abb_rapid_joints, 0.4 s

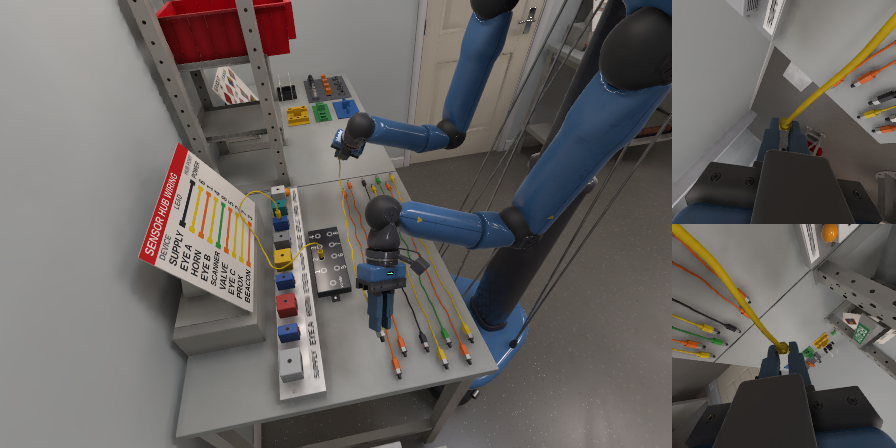R joints -11 2 112 -43 -106 -68, 467 -290 200, 17 -63 -75, 85 -29 44, 16. L joints -4 6 108 -41 -99 -73, 498 334 199, 18 64 -75, -86 -27 -44, 16. Torso joints 817. Base. Camera 598 640 814, -7 -70 -71, -98 17 -7
T_ROB_R: MoveAbsJ [-10.8,2.2,112.5,-42.9,-105.6,-67.8], vmax, fine, tool0;
T_ROB_R: g_MoveTo 15.7;
T_ROB_L: MoveAbsJ [-3.7,5.5,107.8,-41.3,-99.5,-73.1], vmax, fine, tool0;
T_ROB_L: g_MoveTo 15.8;
Set_torso [816.6];
Set_base [0.0,0.0,0.0];

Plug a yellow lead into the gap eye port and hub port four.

T_ROB_R: MoveAbsJ [-8.2,5.4,118.1,-35.5,-104.7,-59.2], vmax, fine, tool0;
T_ROB_R: g_MoveTo 0.0;
T_ROB_L: MoveAbsJ [-1.5,13.0,107.6,-32.8,-98.5,-63.4], vmax, fine, tool0;
T_ROB_L: g_MoveTo 0.0;
Set_base [0.1,0.0,0.0];
